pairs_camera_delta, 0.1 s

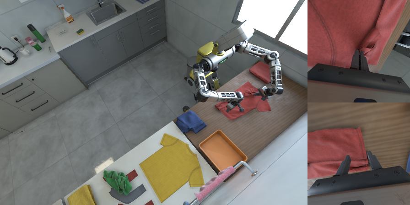R 673 60 1313, 13 50 86, -82 54 -19, 51. L 972 -77 1416, -16 9 98, -55 -84 -1, 2. Base. Camera 1345, -14 -50 -86

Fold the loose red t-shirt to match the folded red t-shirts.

R: position x=+2 y=+1 z=-1 rotation rx=-0.4 ry=-1.4 rz=-2.5 grip=-3 | L: position x=-6 y=-16 z=-8 rotation rx=-1.9 ry=+1.5 rz=-0.5 grip=-2 | base forward=+0 left=+0 turn_left=+0.0
